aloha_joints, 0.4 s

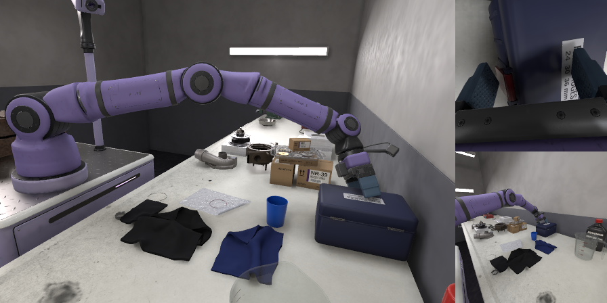R joints -23 72 -5 39 -33 58 24, 1107 157 102, 40 -42 -82, 12 -86 50, 94. Camera 981 -566 402, -33 90 -29, 93 36 3
[-0.393, 1.265, -0.089, 0.685, -0.575, 1.020, 0.414, 1.00]

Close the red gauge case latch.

[-0.392, 1.269, -0.089, 0.683, -0.575, 1.018, 0.414, 0.86]
